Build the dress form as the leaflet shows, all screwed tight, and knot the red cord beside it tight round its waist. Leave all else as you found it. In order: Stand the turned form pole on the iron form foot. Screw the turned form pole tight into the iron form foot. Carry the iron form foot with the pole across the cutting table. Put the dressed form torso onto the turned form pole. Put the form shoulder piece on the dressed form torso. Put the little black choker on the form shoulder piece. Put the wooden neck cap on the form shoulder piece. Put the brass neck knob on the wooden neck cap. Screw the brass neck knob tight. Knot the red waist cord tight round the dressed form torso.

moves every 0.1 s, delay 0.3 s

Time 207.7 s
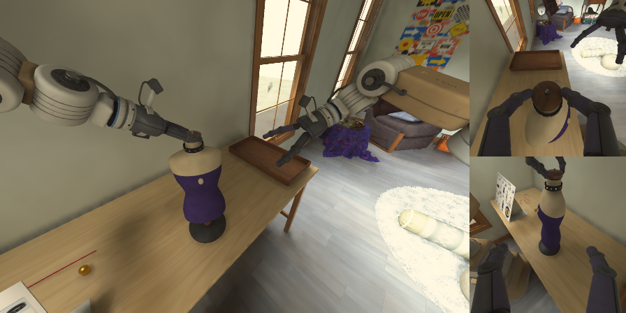C536 R527565350418556492492502600126t500425646i500574647e595529297 L469554347558557558570500429045t500529646i500468646e381523279

L500498499
hold
hold
hold
hold
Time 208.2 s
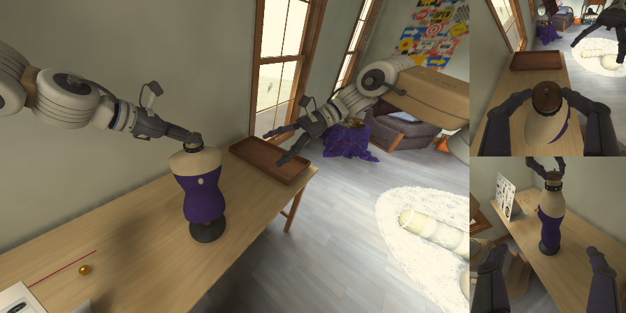C536 R527565350418556492492502600126t500425646i500574647e595529298 L469555347559557558570500429045t500529646i500468646e381523279

Lt500491498
L500499499499500500500t500496499i500506499
Lt500501500i500499500
Lt500502500i500498500
Lt500504500i500496500
Lt500513500i500488500
Lt500515500i500487500
Lt500511500i500492500
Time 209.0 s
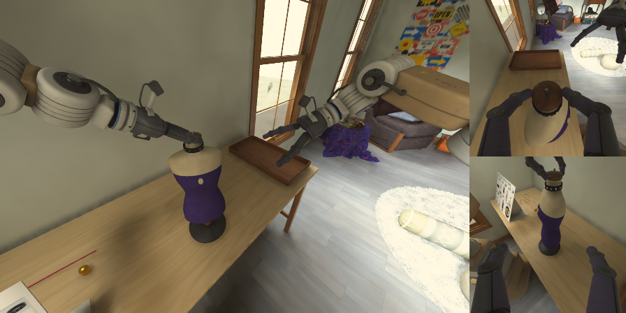C536 R527565350418556492492502600126t500425646i500574647e595529297 L469555347559557557570499429048t500531646i500467646e381523279

Lt500504500
hold
hold
L498494495t500495500i500505500
L495489492
L490481488501500500500t500495500i500505500
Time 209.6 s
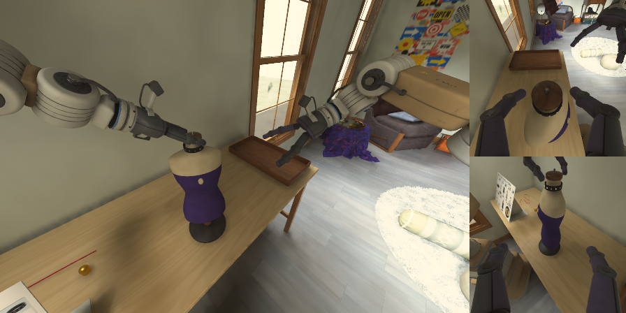C536 R527565350418556492492502600126t500425646i500574647e595529297 L469555347559557557570499429073t500545646i500456647e381523279

L486475484t500499500i500501500
L481476482498498499500t500496500i500506500
L477480482494496498500t500497500i500503500
L474492484488492495500t500496500i500505500
L472505486483487492500t500499500i500501500
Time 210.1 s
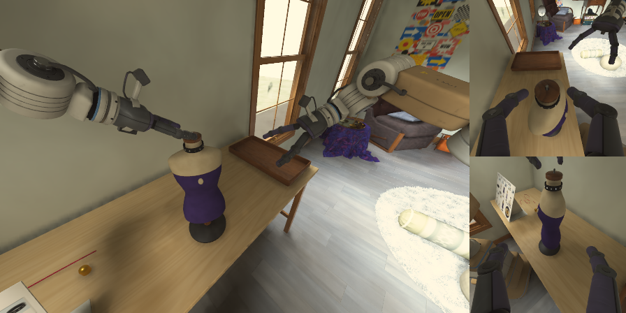C536 R527565349418556492492502600126t500425646i500574647e595529297 L465548343559557558570500429064t500540646i500460647e378521275

L471518488479484491500i500499500
L472525490478482491500i500499500
L473529492477480490500
L475531493477480490500
L475531493478479491500
